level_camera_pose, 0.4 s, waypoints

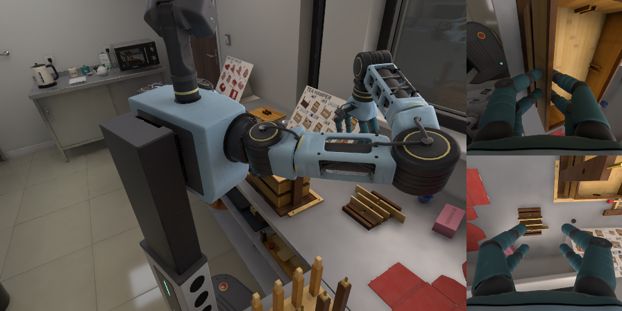R 328 412 691, 1 99 14, -46 -12 88, 51, tips 18 -34 131, 19 34 131, -19 33 131, -19 -34 130. L 63 622 833, 33 93 16, 83 -37 42, 1, tips 19 8 131, 19 -9 130, -19 -9 130, -19 8 131. Base. Camera 753, -5 54 84, 100 9 0
R582603423501599514454488588051t500500500i500500500m500500500r500500500 L516655458533593516583463542001t500500500i500500500m500500500r500500500 B500500500

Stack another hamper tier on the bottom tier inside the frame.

L516657457530595510584468544000t500473483i500536474m500537473r500459465 B500499500
